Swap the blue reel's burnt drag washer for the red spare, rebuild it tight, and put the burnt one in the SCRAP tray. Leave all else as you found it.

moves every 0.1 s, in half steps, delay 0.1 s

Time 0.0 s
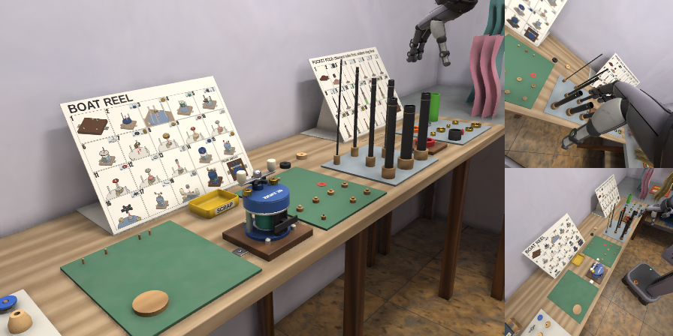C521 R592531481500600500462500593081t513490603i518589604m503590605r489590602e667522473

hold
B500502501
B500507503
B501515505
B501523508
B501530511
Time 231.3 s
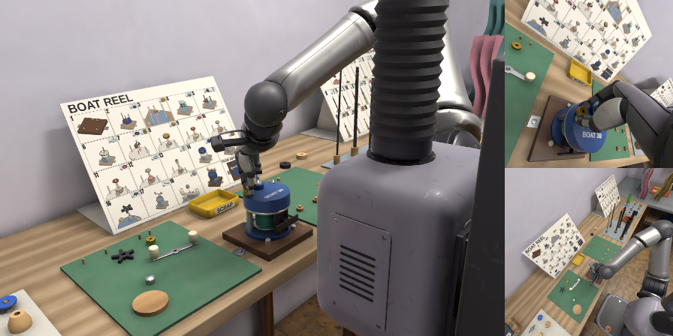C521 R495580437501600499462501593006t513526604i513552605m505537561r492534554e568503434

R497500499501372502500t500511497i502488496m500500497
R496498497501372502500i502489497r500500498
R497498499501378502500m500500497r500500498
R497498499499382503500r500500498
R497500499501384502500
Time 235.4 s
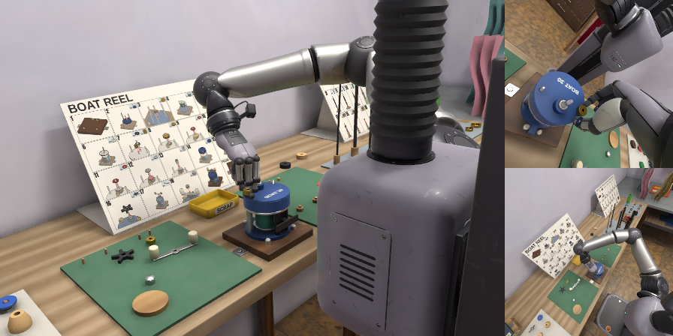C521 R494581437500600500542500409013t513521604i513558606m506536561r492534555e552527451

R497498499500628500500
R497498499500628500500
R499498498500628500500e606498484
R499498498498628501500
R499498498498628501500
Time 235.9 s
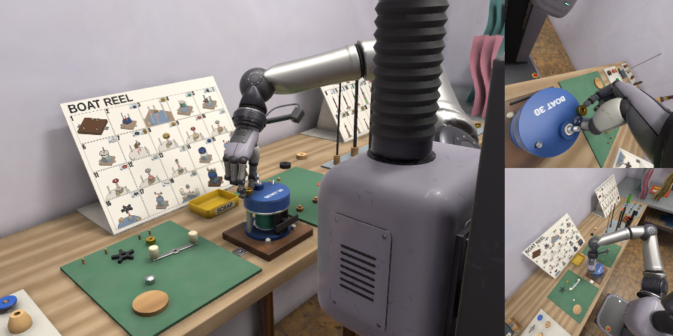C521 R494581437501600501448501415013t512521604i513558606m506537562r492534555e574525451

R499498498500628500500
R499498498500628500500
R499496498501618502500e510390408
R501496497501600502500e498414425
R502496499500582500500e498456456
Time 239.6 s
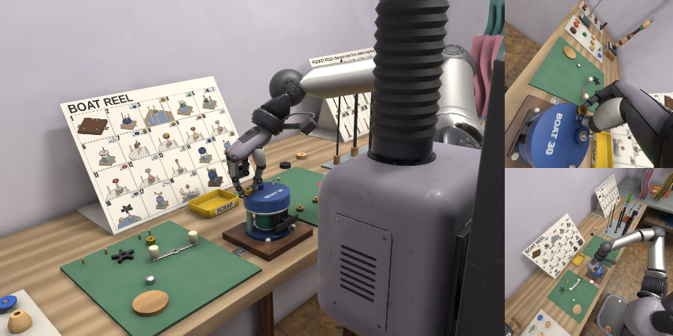C521 R495580437501600500410501456005t513527604i513552605m506537556r492534550e589532450

R498498496498370501500t499509497m500500498r500501498
R498498496498370501500e400504524
R500500496500370500500
R500500496500370500500
R500500496500370500500m500501499r500501499
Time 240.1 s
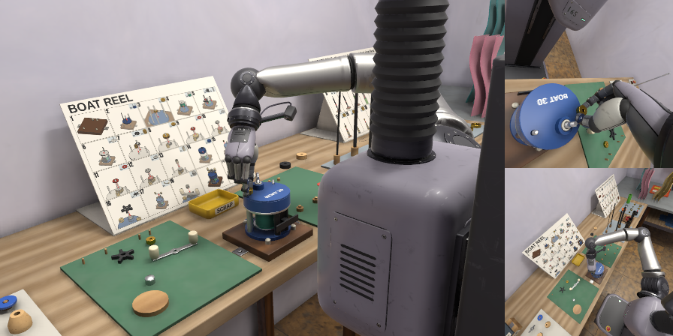C521 R495580437500600500486500401005t513527604i513552606m506537553r492535547e570534455

R499500498500370500500
R501500497500370500500
R501498497500372500500e419468472
R501498497502372499500e430454464
R501498497502396499500
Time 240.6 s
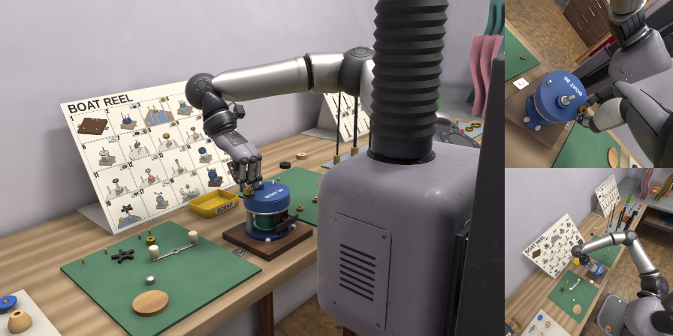C521 R495581437500600499574500433006t512527604i513552606m506538552r492536547e550531453

R501498497502436499500
hold
R500498500500492500500
hold
Rt501509498r500501500
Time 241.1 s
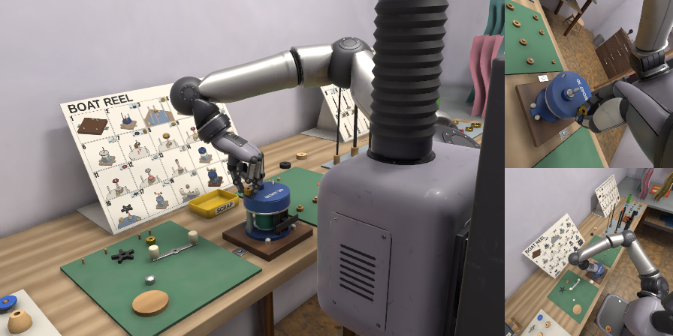C521 R495580437500600500594500466006t512526604i513552605m506538552r492536547e544527449

hold
Rt501505499i501494498
Rt500500499i500500501r500499500
Rt500499500i500502500r500499500
Rt500497500i500503500
Rt500496500i500503499
hold
Rt500499500i500503500m500499503r500499503
Rt500499500m500499505r500498505
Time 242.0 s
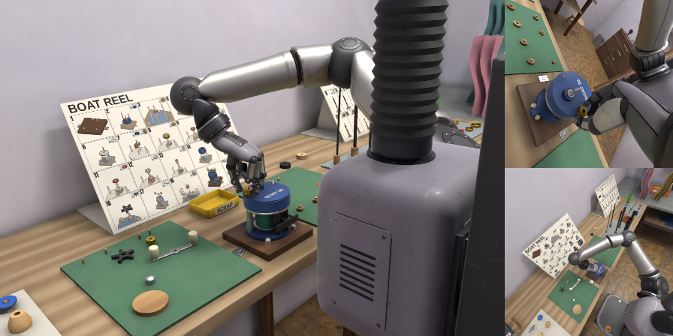C521 R495580437500600500594500466013t512522604i513556605m506538552r492535547e544527449

R499500498500524500500i499501500r500499506
R499500498500564500500m500500505r500499505
R499500498500602500500m499500505r500500504
R499498498500622500500m500500502
R499498498500628500500m500500502r500500502
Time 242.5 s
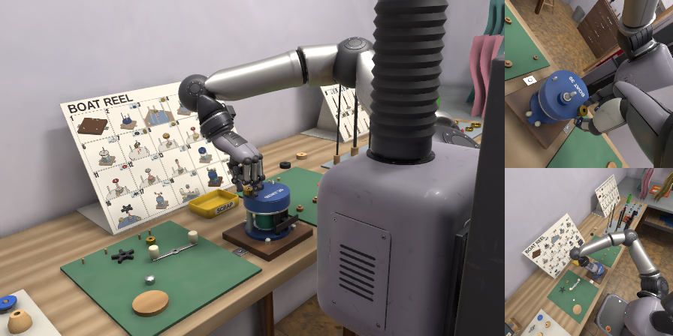C521 R495581437500600500573500432013t512522604i512558605m505537560r492534554e547527450

R499498498500628500500m500500502
R497498499500628500500
R497498499499628498500
R500498500498628501500
R500498500498628501500e609500485
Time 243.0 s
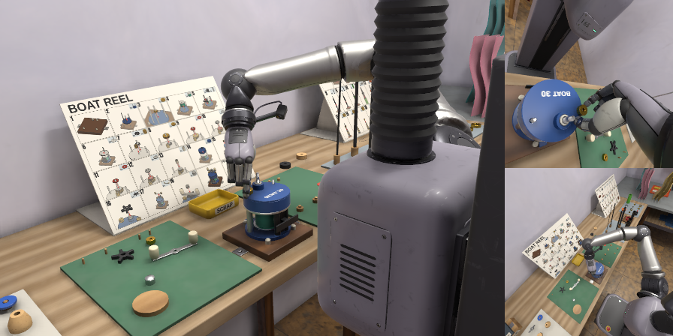C521 R494581437501600501484501401013t512521604i512558605m505537562r492534556e565526452

R500498500500628500500
R499498498500628500500
R499498498500628500500t501498501
R498496496501628502500
R498496496499616503500
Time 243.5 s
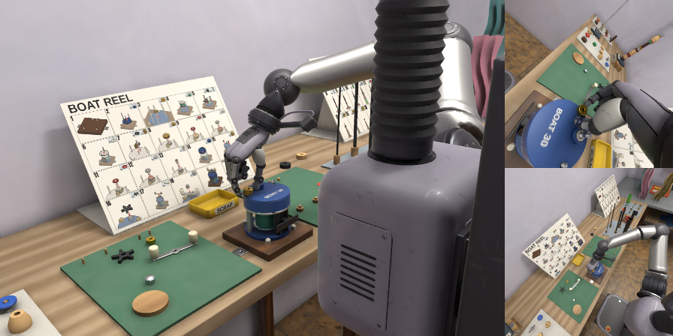C521 R495581438501600500410501457013t512521604i512558605m505537562r492534556e585522446

R501498497499598503500e498416425
R503498501500584500500e500458460
R501498502500576500500e499484485
R498498501501582502500e485480483
R497498499501590502500e469474482
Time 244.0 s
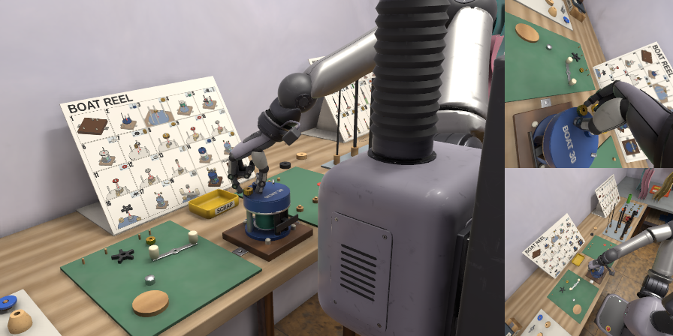C521 R495581438501600500403501526014t512521605i512558605m505537562r492534556e586507433

R497498499501600502500e453478495
R498498501501612502500e436490515
R500498500501622502500e416498524
R499498498501628502500e394486504
R498498496502612499500
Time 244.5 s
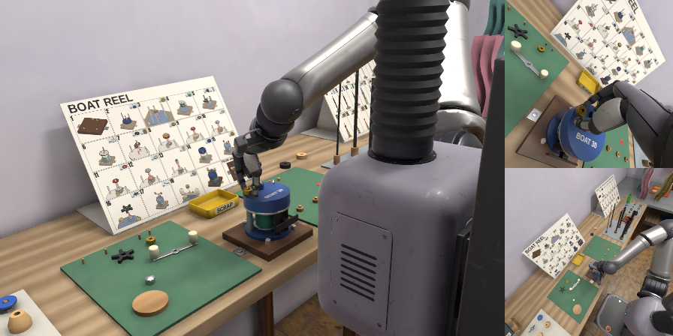C521 R495581438500600499452501588014t512521605i512558605m505537562r492534556e575504434

R498498496502572499500
R500498496502534499500
hold
hold
hold
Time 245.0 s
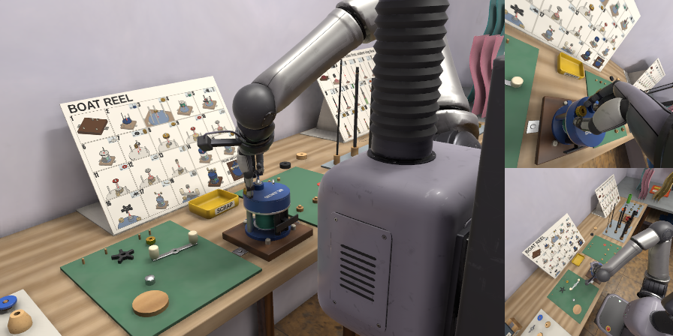C521 R495580437500600500492500600014t512521605i512558605m505537562r492534556e562500430

hold
Rt500504500i500497500
R499500498t500506500i500494500
Rt500506500
R497500499500492500500t500505500i501494500
R497500499498456501500t500502499i500497499e544520525
R498500501498416501500t501506498i501493498m500500499r500500499e586552555
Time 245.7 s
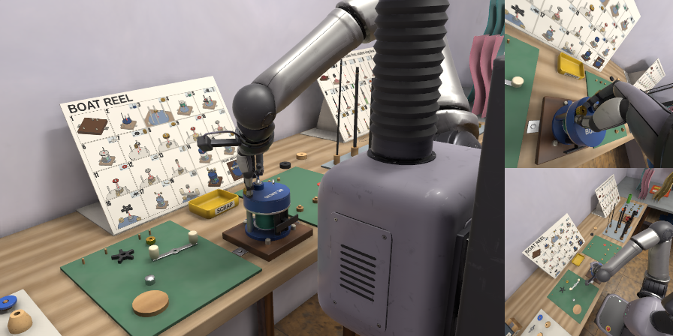C521 R495580437500600500491500600007t512525605i513553606m505537562r492534556e562500430

R500500500498386501500t502510496i502490496m500500497r500500497e617584573
R500500500501376502500t501511497
R497500499501372502500t500511497i502490497m500500497e609606552
R496498497501372502500m500500497r500500498
R497498499501376502500i501490497r500500498
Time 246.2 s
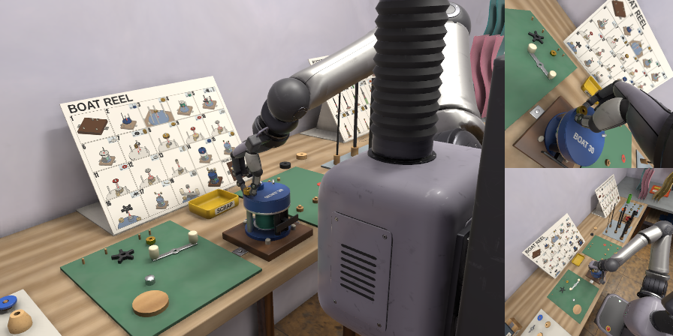C521 R495581437501600499424501565005t514526604i513551605m505537559r492534553e583516443

R496498500501382502500m500500497r500500498
R496498500501384502500
R496498500501384502500m500500498r500500498
R497498499501382502500m500500498
R497500499501376502500
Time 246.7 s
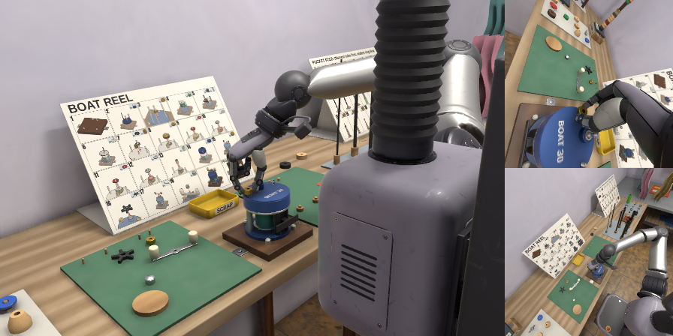C521 R495581437501600500402501480005t513526604i513551605m505537556r492534550e590531449

R496500497501372502500m500500498r500501498
R496500497498370501500
R498498496498370501500e400506524
R498498496500370500500
R500500496500368500500t498510497i502489496m500501499r500501499
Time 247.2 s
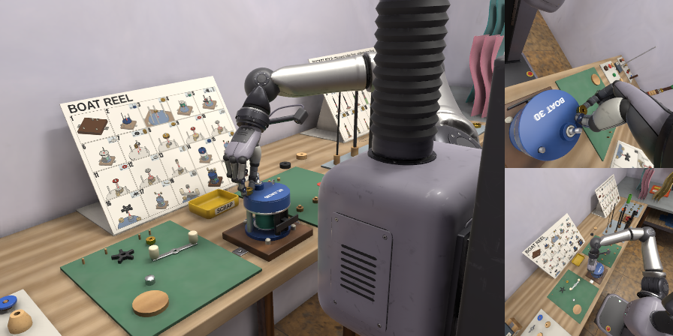C521 R495580437500600500458500409005t514527604i513552605m506537553r492535548e575533454

R500500496500368500500
R500500496501368497500
R500498496501370497500
R500498496504370498500e416466471
R501498497502370499500e430454464
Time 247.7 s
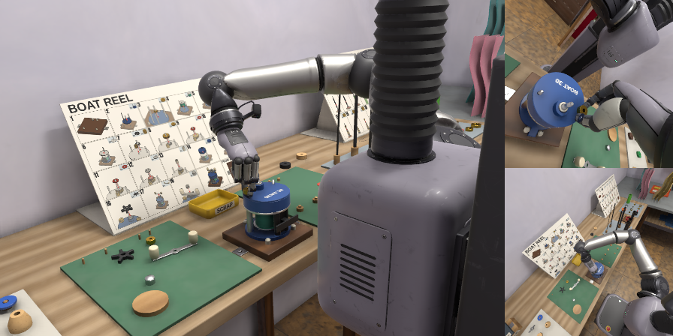C521 R495581437499600499551500414006t513527604i513552605m506538552r492535547e553533454

R501498497504392498500
R501498497503434496500
hold
hold
hold
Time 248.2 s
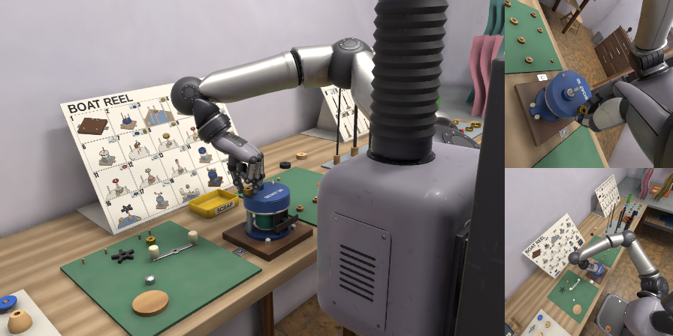C521 R495581437500600499593500464006t513527604i513552605m506538552r492536547e544527449

hold
Rt500505499i501494499
Rt500501500i500500501
Rt500499500i500502500
Rt500497500i500503500
Rt500496500i500503499
hold
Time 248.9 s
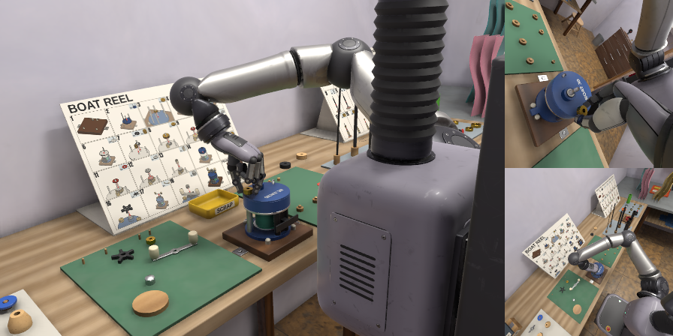C521 R495580436500600500594500465009t513524605i513554606m506538552r492536547e543527449

Ri500502500m500499503r500499502
Rm500499506r500499504
R499498498500522500500t500499500m500499507r500498505
R499498498500564500500m500499506r500499505
R497498499500602500500m500500502r500500505
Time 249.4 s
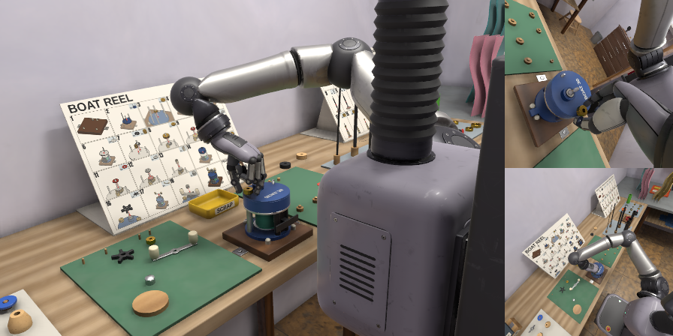C521 R495580436500600500591500459013t513522605i513557605m506537558r492534551e544527449

R497500499500622500500m500500502
R498498501500626500500m500500502r500500502
R499498498500628500500
R499498498500628500500
R499498498500628500500
